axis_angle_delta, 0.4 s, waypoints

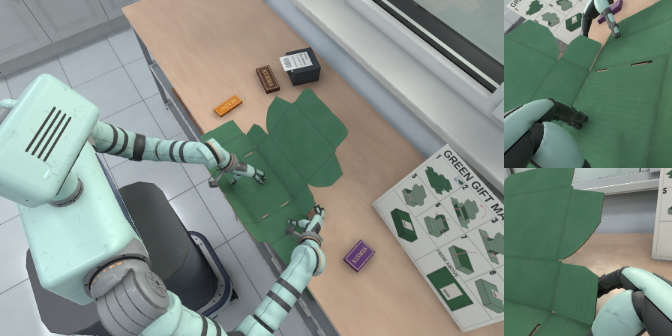R 521 -182 30, 1 77 -64, 100 -1 0, 81, tips 12 -11 103, 17 89 104, 3 90 105. L 436 13 14, 0 -2 -100, -86 51 -1, 81, tips 13 11 103, 18 -90 104, 4 -90 105. Base. Camera 219 -423 1021, 23 42 -88, 84 -54 -4

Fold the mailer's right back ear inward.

right position: -4.0 1.8 2.8; rotation: 0.16 0.07 0.99 0.6; thumb: 0.0 0.0 0.0; index: 0.1 0.0 0.0; middle: 0.0 -0.1 0.0
left position: -0.1 0.1 -0.9; rotation: 0.42 0.91 0.04 2.2; thumb: 0.0 0.0 0.0; index: 0.0 0.0 0.0; middle: 0.0 0.3 0.2
base: 0.0 0.0 0.0
